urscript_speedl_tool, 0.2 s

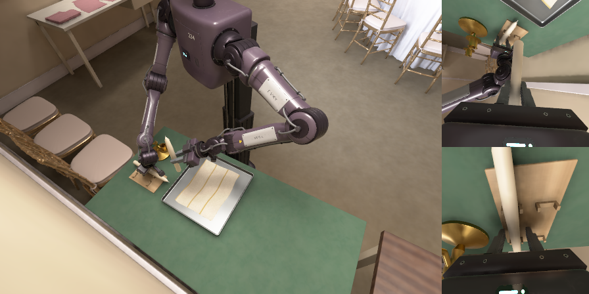R -441 999 611, -37 90 23, -53 0 -85, 44. L -234 773 525, -89 46 4, -4 0 -100, 21. Base. Camera 1026, -4 80 60, 100 5 0

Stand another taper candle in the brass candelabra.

speedl(in_tool([0.004, 0.001, 0.007, 0.00, 0.00, 0.00]), a=5) # right
rq_move(154) # right
speedl(in_tool([0.000, 0.000, 0.000, 0.00, 0.00, 0.00]), a=5) # left
rq_move(255) # left
set_base([0.000, 0.000, 0.00])
